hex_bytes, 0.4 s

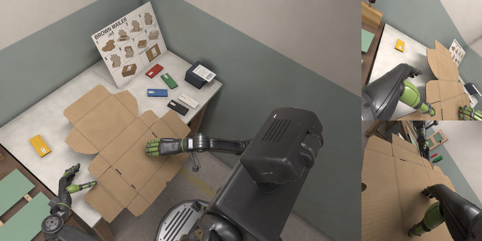R 35 1067 520, -37 88 30, -92 -30 -25, 96, tips 14 -11 123, 22 104 124, 4 106 125, -13 105 122, -28 102 104. L -259 1006 374, 66 27 70, 75 -14 -65, 96, tips 15 11 123, 21 -100 126, 4 -104 125, -12 -105 122, -28 -103 103. Base. Camera 1883, 11 83 55, 99 -13 0

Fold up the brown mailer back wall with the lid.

80080080080080080019580A80F7FD8008008007FF7F37FF8008008008008008008716F3A54800800800000800800800800800800800800800800800800800800800800800800
